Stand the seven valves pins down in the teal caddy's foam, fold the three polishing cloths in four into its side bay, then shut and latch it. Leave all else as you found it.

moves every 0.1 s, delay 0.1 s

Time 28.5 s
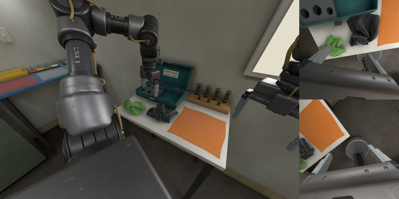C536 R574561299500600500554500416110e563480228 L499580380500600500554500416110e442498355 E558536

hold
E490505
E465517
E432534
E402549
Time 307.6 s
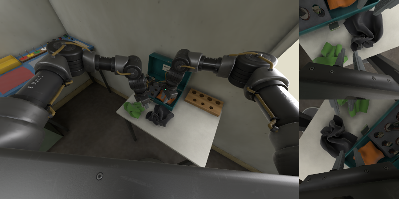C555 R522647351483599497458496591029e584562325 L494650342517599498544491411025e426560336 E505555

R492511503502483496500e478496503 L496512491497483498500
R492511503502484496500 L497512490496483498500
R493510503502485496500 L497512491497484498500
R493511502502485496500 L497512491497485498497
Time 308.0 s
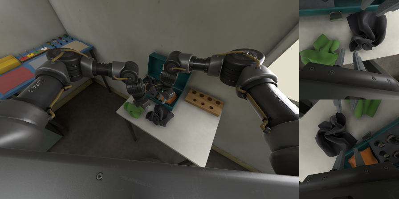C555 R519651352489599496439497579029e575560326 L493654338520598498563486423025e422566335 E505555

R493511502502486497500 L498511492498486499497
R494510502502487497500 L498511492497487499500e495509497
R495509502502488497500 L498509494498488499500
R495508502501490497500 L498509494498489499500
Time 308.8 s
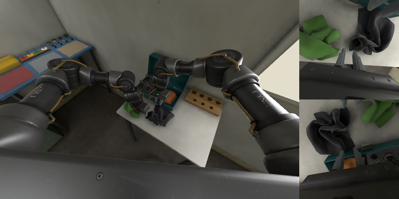C555 R514658354498600498417500556029e562562326 L491662333524597500583480449022e418574332 E505555

R500500500
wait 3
R500499500
hold
R500499500
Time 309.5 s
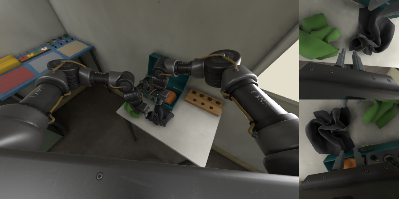C555 R514658354499600498416500555029e561562326 L491662333524597500584479450022e417575332 E505555

hold
hold
R500505500 L501503500
R500510500 L502506500
R501515499 L503510500
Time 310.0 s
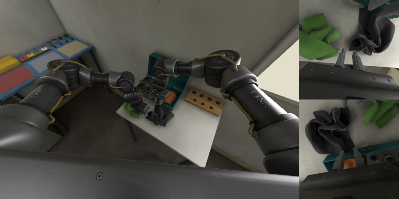C555 R514659354499600498416500555029e561562326 L491663333524597500584479450022e417575332 E505555

R501517500 L503511500
R500520499 L503512500
R500520499 L503512499
R500519499 L503512500
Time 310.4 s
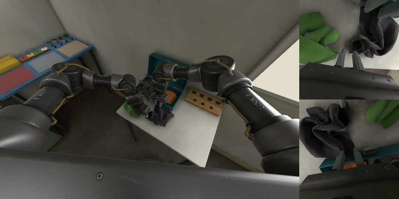C555 R514666354499600498416500555029e559567325 L492667333524597499584479450022e418578331 E505555

R501517500 L503511500
R501513500 L502508500
R501509500 L502505500
R500504500500500500497 L501502500
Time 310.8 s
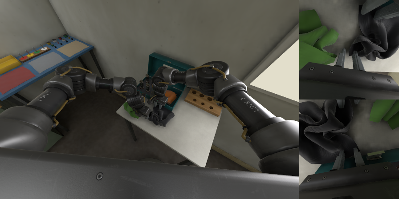C555 R514672354499600498416500555029e558572324 L493671333524597499584479450022e420581330 E505555

R500502500500500500504 L501501500500500500497
hold
R500502500500500500497 L501501500500500500494
L502500499
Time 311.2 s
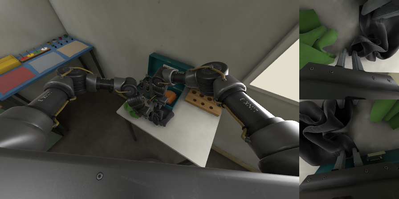C555 R514673354499600498416500555020e558572324 L494672333524597500584479450016e420581331 E505555

R500501500500500500495 L502500499500500500497
L502500499
R500502500500500500497 L501501499500500500497
L502501499
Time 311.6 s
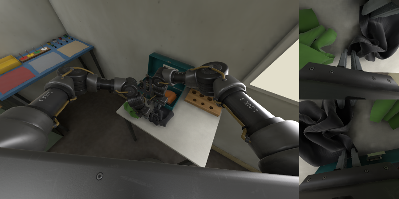C555 R514673354499600498416500555012e557572324 L494672333524597500584479450010e421582331 E505555

R500502500500500500497 L502500499500500500497
L502500500
R500502500500500500497 L501500500500500500497
L501501499
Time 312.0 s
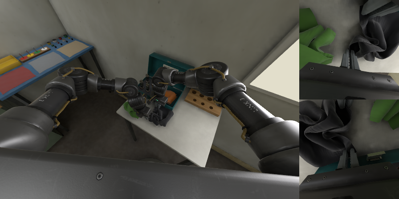C555 R514673354499600499416500555003e557572324 L495672333524597500584479450002e421582331 E505555

R500501499500500500495 L502501499
L502501499
L502501499
R501502500
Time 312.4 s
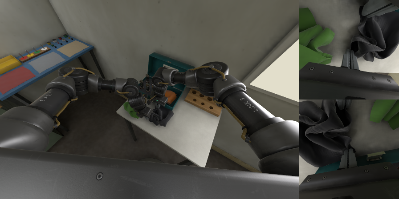C555 R514673354499600499417500555002e558572324 L496672332524597500584479450002e422582331 E505555

hold
hold
R500498501499500500500 L500498497501501501500
R499493501499501500500 L500493495
R497488502499501499500 L500489492502502502500
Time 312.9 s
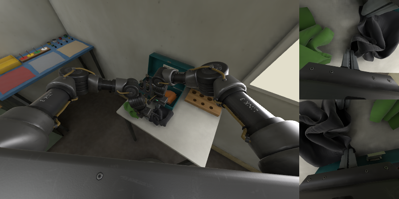C555 R514672354499600498417500555002e558572324 L496672332524597500584479450002e422582331 E505555

R497485501499502499500 L500486490503503502500e506488505
R496483501499502498500 L500485488504504503500
R496482502498502498500 L500484488504504503500
R497481503498502498500 L500483489504503503500
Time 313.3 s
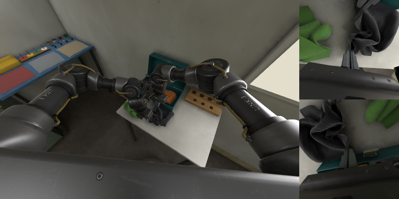C555 R513667355500600497418502557002e556569325 L496667328521598503583484446002e424578332 E505555

R498481502498502498500 L499483490504503503500
R498480501499502498500 L499482493504504503500
R499479501499503498500 L499481494503504504500
R500479500499504500500 L499479496502505503500
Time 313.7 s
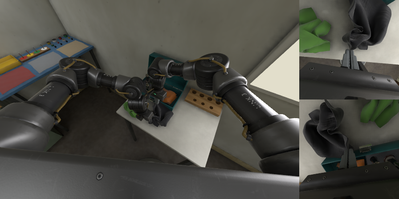C555 R512660355503600495419506559002e553564325 L496660324518598507580490441002e427573334 E505555

R502479500499504501500e505481504 L499477498500505503500
R504478501499505501500e509477503 L500475499499506502500e505470505
R505477501499506501500e510478503 L500473499499507502500e507462505
R506475500499507502500e515481502 L499471498499507502500e507463504
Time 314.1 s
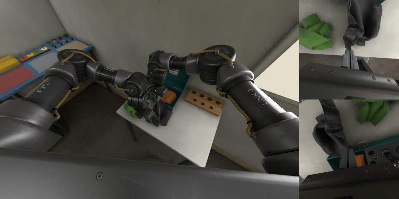C555 R513651356502600494423506563002e555557326 L495651323515599507577494436002e430565336 E505555

R507474500499507502500e515479502 L499470498499507502500
R508474500499507502500e516477502 L499469499499507503500e503469502
R508475501499507501500e515479500 L499468500499507502500e505460501
R507475501500507502500e516481500 L499468500500506502500e506459498
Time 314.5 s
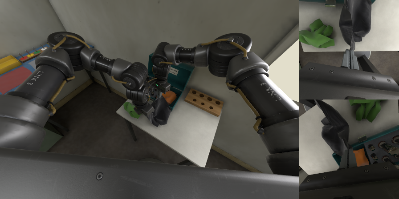C555 R515642356499600493429505570002e560549327 L495640323513599505570495429002e432552337 E505555

R507474501500507502500e516479499 L499469499500506502500
R508475500499506501500e512477498 L499471498499505502500
R508475501499505501500e509480498 L499472499499505502500
R506477501500504501500e509484498 L498474500499504502500
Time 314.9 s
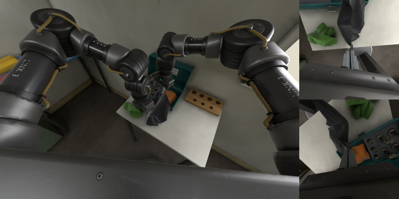C555 R518631356496600493436503576002e566541327 L494627322510599504565496424002e433538336 E505555

R505476502501504500500e510483497 L498474500500504502500e500472495
R506477501501504500500e507479496 L499473500500504501500e500465492
R506476501501503500500e505475495 L499473499500504501500e500466491
R506475501501503500500 L498473499500504502500
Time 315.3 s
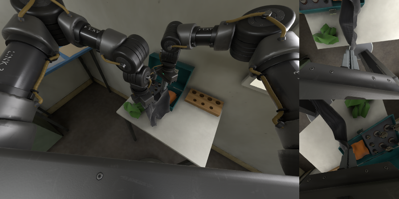C555 R521622357496600493440503580002e570533325 L494617322508600503561497420002e433527334 E505555

R506475501501503500500 L497473499500503502500
R506476502501503500500 L497474500500503501500
R506477502501503500500 L498475500500503501500
R505478502501503500500 L498477501500503501500
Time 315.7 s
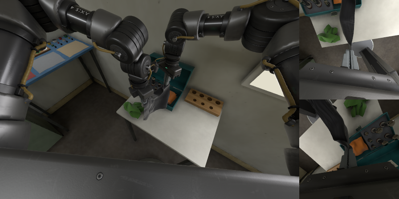C555 R523613358495600495443501582002e572526324 L493607322507600502557498418002e432517331 E505555

R505479501501503500500e502482494 L498478500500502501500
R504482501e500482494 L498480500500502501500
R504484501500502500500e500482494 L499482500500502501500
R503487501500502500500 L499485500500502501500
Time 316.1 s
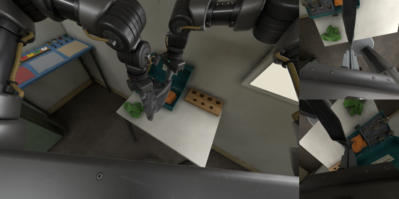C555 R525605358495600497446500584002e574519321 L492598322505600502554499416002e430511328 E505555

R503490501 L499489500
R502494500 L499494500
hold
hold
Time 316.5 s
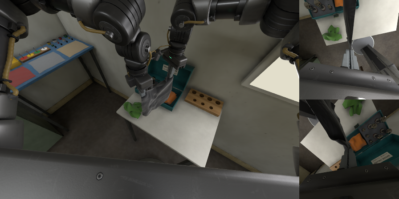C555 R526601359495600497447500585002e574516320 L492593322505600502553499415002e430507327 E505555

hold
hold
R500500500
hold
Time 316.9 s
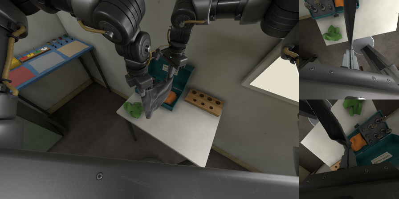C555 R526601358495600497447500585002e574515320 L492593322505600502553499415002e430507327 E505555

hold
hold
hold
hold
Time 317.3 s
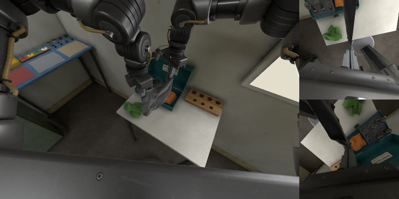C555 R526601359495600497447500585002e574516320 L492593322505600502553499415002e430508327 E505555

hold
hold
hold
hold
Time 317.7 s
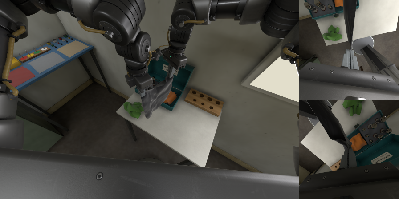C555 R526601359495600497447500585002e574516320 L492594322505600502553499415002e430508327 E505555

hold
hold
hold
hold
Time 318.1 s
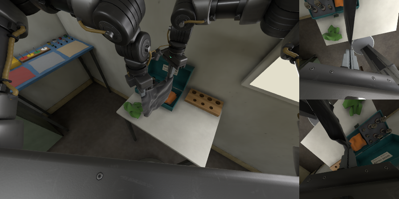C555 R526601359495600497447500585002e574516320 L492594322505600502553499415002e430508327 E505555

hold
hold
hold
hold
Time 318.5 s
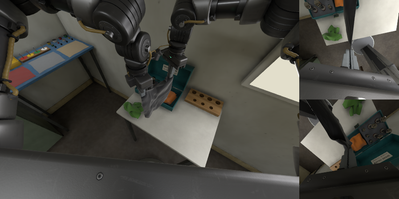C555 R526601359495600497447500585002e574516320 L492594322505600502553499415002e430508327 E505555

hold
hold
hold
hold
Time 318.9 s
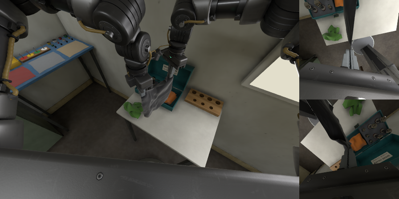C555 R526601359495600497447500585002e574516320 L492594322505600502553499415002e430508327 E505555

hold
hold
hold
hold
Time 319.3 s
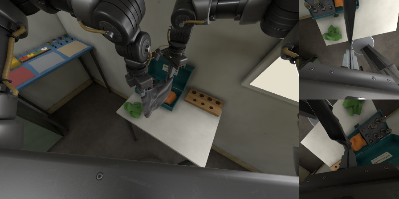C555 R526601359495600497447500585002e574516320 L492594322505600502553499415002e430508327 E505555

hold
hold
hold
B500500496
B500500484
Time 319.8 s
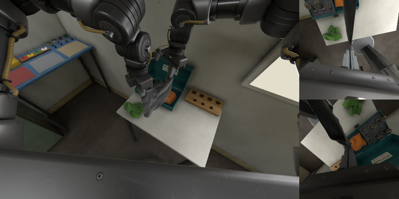C555 R526601359495600497447500585002e574516320 L492594322505600502553499415002e430508327 E505555

B500500466
R503500500501501500500 L503500500500501501500 B500500450
B500500439
B500500433
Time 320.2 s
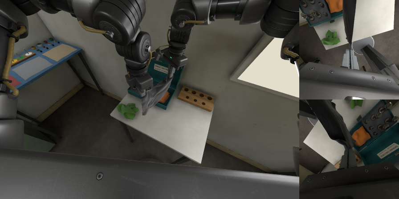C555 R526601359496600497448500585002e573515322 L492594322504600502552499415002e428508325 E505555

R502499499 B500500433
L499499499 B500500438
R498499499 B500500449
B500500463
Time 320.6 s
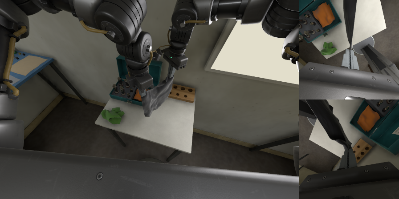C555 R526601358495600497448500585002e572515321 L492593322504600502552500415002e428507325 E505555

R498500500 B500500480
L498500500500500499500
R497500500
hold
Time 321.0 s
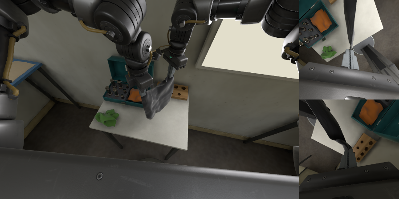C555 R526601359495600497448500585002e574515320 L492593322504600502553500415002e430507327 E505555

hold
R501500500
hold
hold
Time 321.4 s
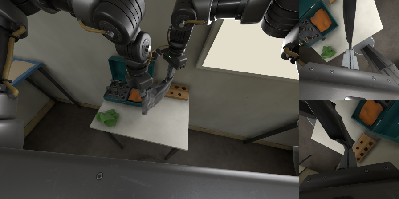C555 R526601359495600497448500585002e574515320 L492593322505600502553499415002e430508327 E505555

L499500500
hold
hold
hold
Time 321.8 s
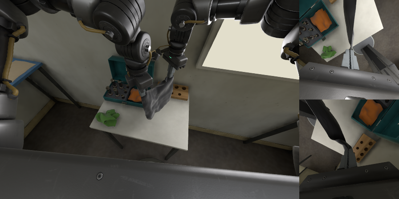C555 R526601359495600497448500585002e574515320 L492593322505600502553499415002e430508327 E505555

hold
hold
hold
hold
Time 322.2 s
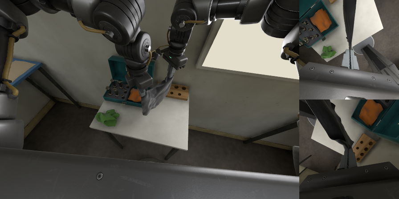C555 R526601359495600497448500585002e574515320 L492593322504600502553499415002e430508327 E505555

hold
hold
hold
hold
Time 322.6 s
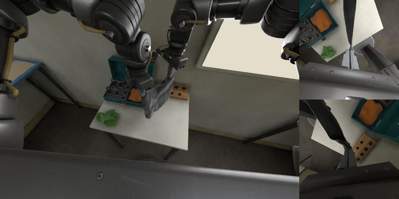C555 R526601359495600497448500585002e574515320 L492593322505600502553499415002e430508327 E505555

hold
hold
hold
hold
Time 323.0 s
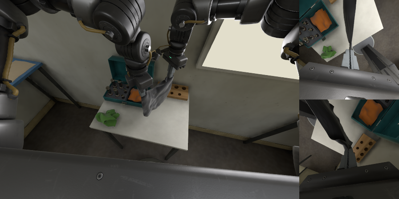C555 R526601359495600497448500585002e574515320 L492593322505600502553499415002e430508327 E505555

hold
hold
hold
hold
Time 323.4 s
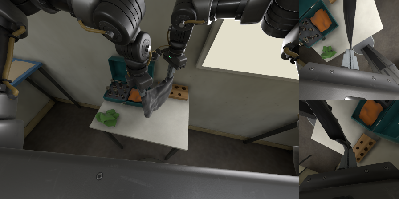C555 R526601359495600497448500585002e574515320 L492593322504600502553499415002e430508327 E505555

hold
hold
hold
hold
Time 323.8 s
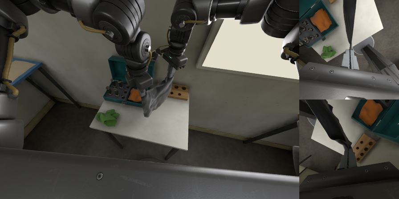C555 R526601359495600497448500585002e574515320 L492593322504600502553499415002e430508327 E505555

hold
hold
hold
hold
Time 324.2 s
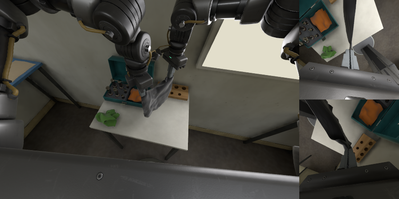C555 R526601359495600497448500585002e574515320 L492593322505600502553499415002e430508327 E505555

hold
hold
hold
hold
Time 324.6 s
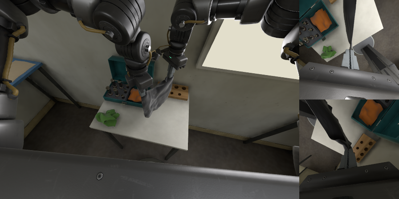C555 R526601359495600497448500585002e574515320 L492593322505600502553499415002e430508327 E505555

hold
hold
hold
hold
hold
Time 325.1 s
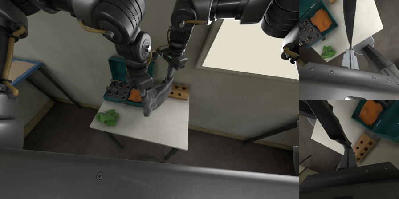C555 R526601359495600497448500585002e574515320 L492593322504600502553499415002e430508327 E505555

hold
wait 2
R499502502 L499502502
R499505505 L498505505e499498499
R498507508 L496508508e499496498
